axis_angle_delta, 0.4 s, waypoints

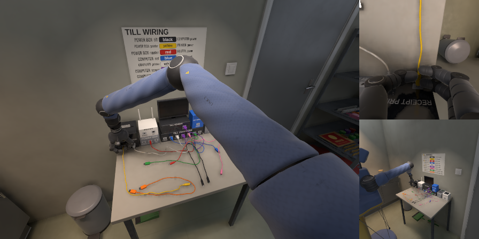R 907 123 832, 13 0 -99, 2 100 0, 1, tips 0 -14 159, 15 8 161, -15 12 161. Base. Head -17 32. Camera 143 -28 1502, 81 -25 -54, -29 -96 0

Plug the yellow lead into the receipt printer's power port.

position: 1.4 0.0 0.1; gripper: 0.0; thumb: 0.0 1.5 -1.0; index: 0.0 -1.3 -0.8; middle: 0.0 -1.3 -0.7
base: 0.0 0.0 0.0
